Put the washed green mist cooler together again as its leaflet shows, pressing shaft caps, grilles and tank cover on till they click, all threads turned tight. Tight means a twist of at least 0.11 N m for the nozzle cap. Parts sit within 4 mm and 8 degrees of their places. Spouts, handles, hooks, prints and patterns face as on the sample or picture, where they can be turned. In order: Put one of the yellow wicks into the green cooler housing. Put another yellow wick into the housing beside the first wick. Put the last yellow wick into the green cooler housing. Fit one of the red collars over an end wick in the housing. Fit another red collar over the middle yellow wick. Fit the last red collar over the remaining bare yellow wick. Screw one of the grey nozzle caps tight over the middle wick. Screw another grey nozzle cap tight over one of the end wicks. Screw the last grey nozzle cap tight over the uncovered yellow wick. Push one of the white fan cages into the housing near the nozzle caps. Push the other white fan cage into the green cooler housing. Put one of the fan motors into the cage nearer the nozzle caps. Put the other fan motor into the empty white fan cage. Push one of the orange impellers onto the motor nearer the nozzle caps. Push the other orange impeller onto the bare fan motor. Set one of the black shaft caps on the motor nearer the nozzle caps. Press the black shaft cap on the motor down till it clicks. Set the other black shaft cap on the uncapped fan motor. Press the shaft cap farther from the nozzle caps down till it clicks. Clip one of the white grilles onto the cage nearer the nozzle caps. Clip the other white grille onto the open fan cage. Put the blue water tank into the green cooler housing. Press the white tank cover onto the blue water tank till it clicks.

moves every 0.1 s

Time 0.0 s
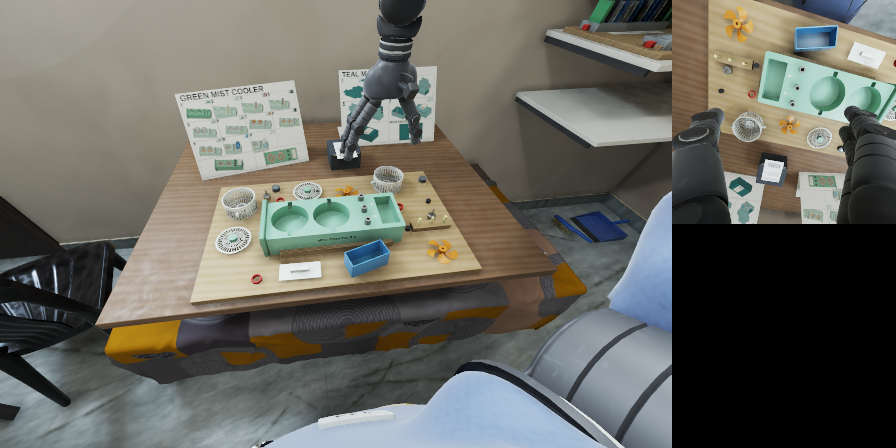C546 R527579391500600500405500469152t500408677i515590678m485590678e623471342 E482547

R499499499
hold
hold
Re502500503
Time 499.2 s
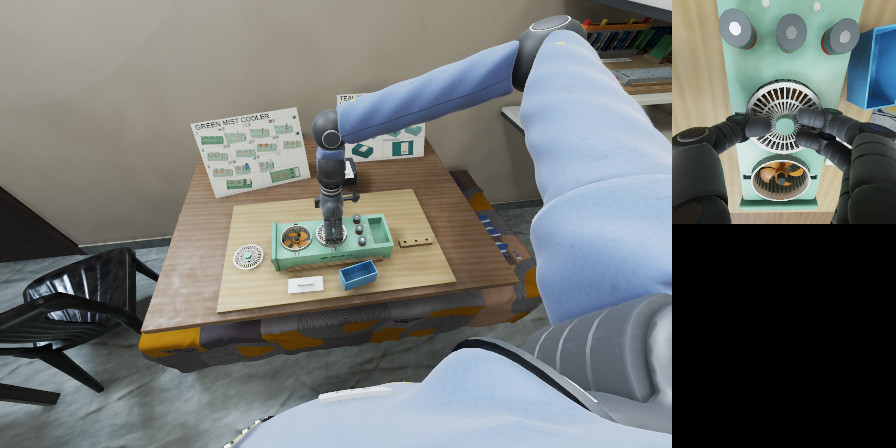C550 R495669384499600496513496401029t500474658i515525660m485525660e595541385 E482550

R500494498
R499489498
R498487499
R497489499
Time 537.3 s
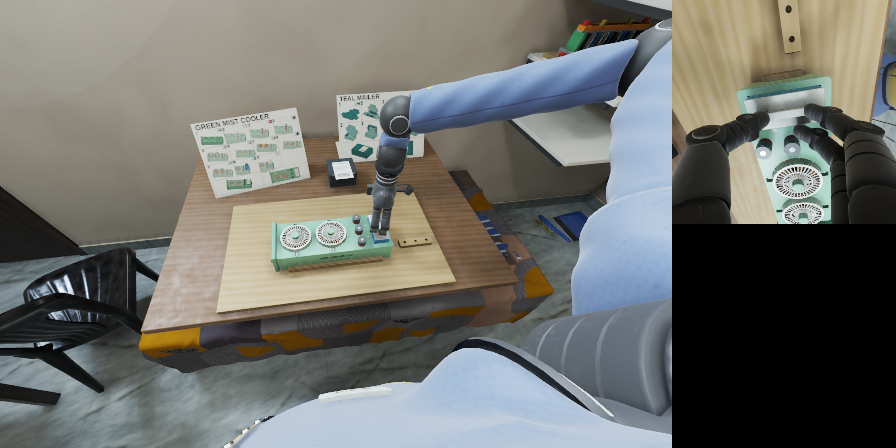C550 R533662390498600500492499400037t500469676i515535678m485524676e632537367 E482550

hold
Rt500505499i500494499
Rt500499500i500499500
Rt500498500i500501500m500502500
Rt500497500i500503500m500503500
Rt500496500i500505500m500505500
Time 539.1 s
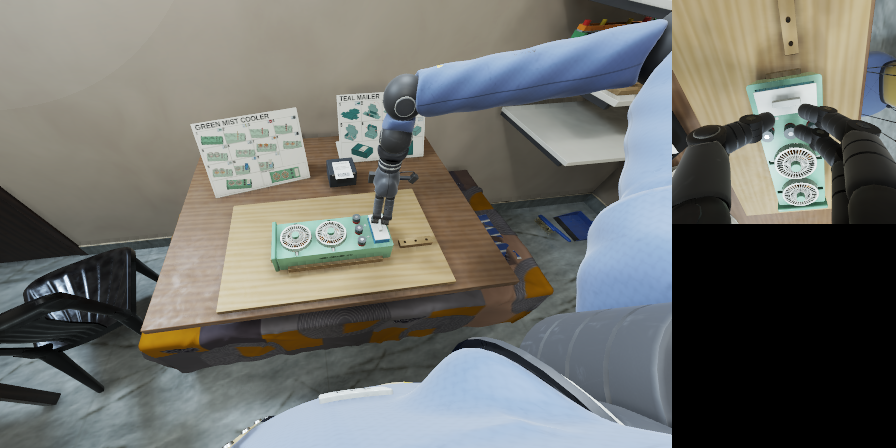C550 R533649390497600500492500400037t500471674i515531677m485529677e634531364 E482550

R499469499500500499500e501484496
R499471499500500498500e497474497
R498474499e493475498
R498480499499500498500e498483498
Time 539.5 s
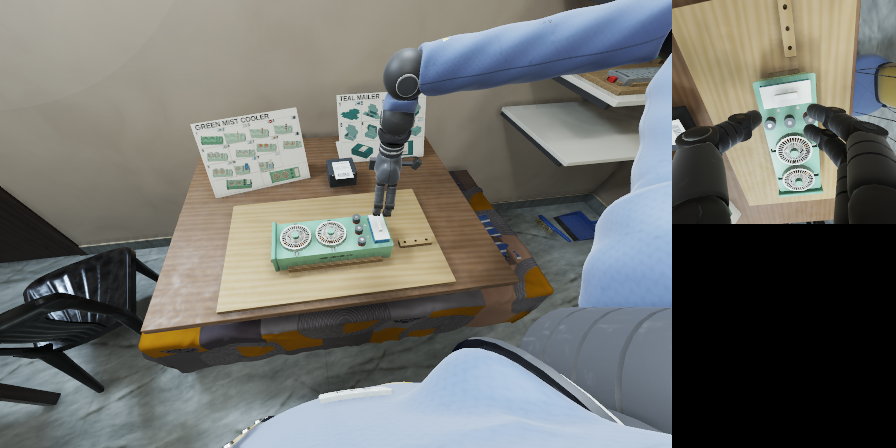C550 R533639390499600501492501400057t500459676i515539678m485539678e633521363 E482550

R499487499m500501500
R500493499
R500496499
hold
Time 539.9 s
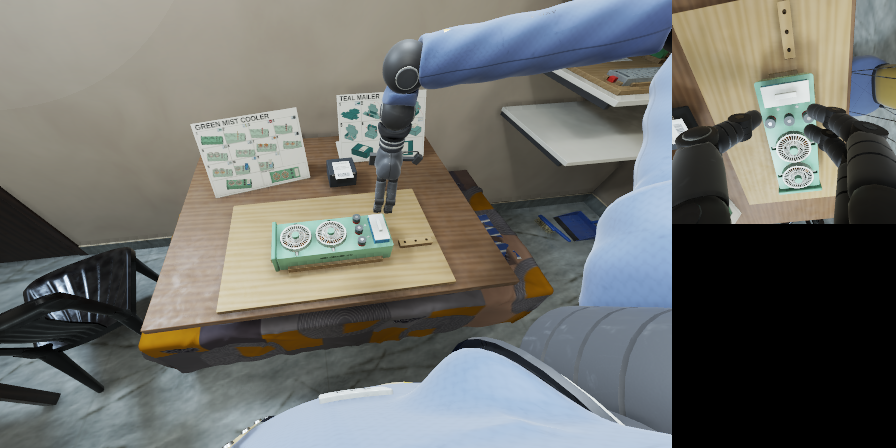C550 R533635390500600500492500400058t500459676i515539678m485539678e632519363 E482550

hold
hold
hold
hold
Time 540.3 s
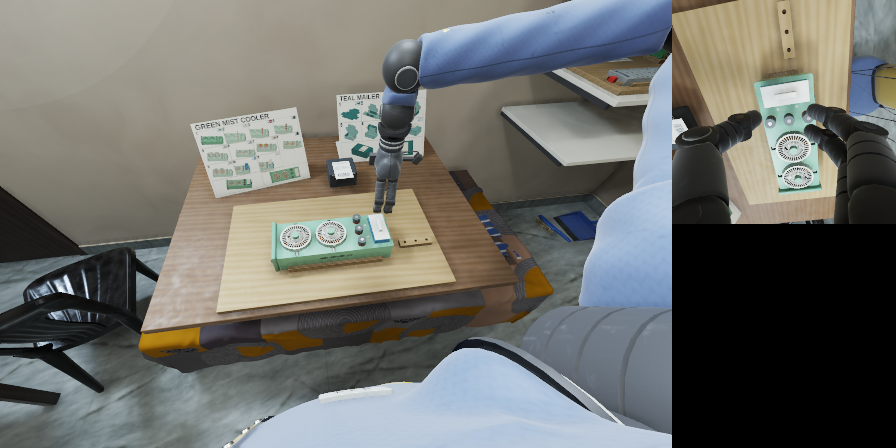C550 R533635390500600500492500400058t500459676i515539678m485539678e632519363 E482550

hold
hold
hold
hold
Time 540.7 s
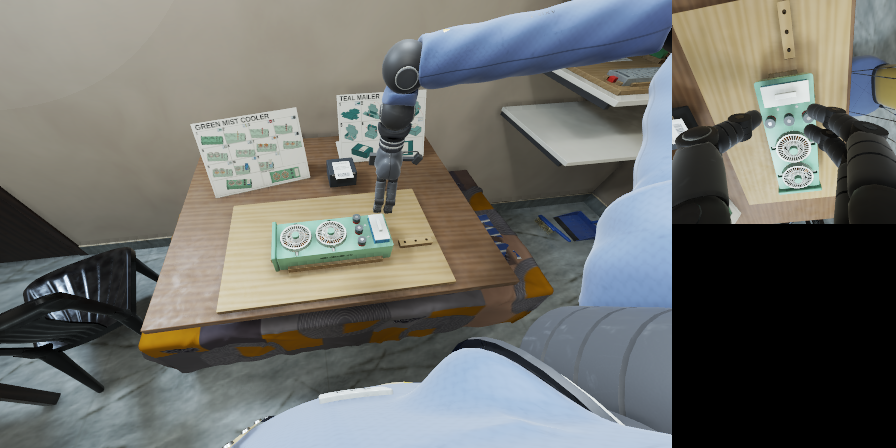C550 R533635390500600500492500400058t500459676i515539678m485539678e632519363 E482550

done
